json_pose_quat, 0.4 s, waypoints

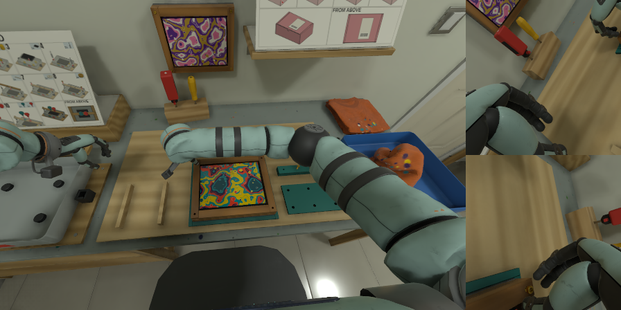R 464 96 80, 2 -30 -95, 86 49 -14, 22, tips 13 22 104, 18 56 105, 4 57 105. L 425 340 167, 0 0 -100, -94 35 0, 28, tips 13 -19 105, 18 -60 106, 3 -59 105. Base. Camera 128 -4 572, 57 -6 -82, -8 -100 1
{"right": {"position": [0.464, 0.096, 0.080], "rotation": [0.083, 0.489, 0.859, -0.127], "gripper": 0.022, "thumb": [0.013, 0.022, 0.104], "index": [0.018, 0.056, 0.105], "middle": [0.004, 0.057, 0.105]}, "left": {"position": [0.425, 0.340, 0.167], "rotation": [0.000, 0.571, -0.821, 0.002], "gripper": 0.028, "thumb": [0.013, -0.019, 0.105], "index": [0.018, -0.060, 0.106], "middle": [0.003, -0.059, 0.105]}, "base": [0.000, 0.000, 0.000]}

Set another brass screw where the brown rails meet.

{"right": {"position": [0.446, -0.062, 0.082], "rotation": [0.083, 0.490, 0.862, -0.102], "index": [0.017, 0.057, 0.105]}, "left": {"position": [0.425, 0.339, 0.167], "middle": [0.003, -0.060, 0.105]}}
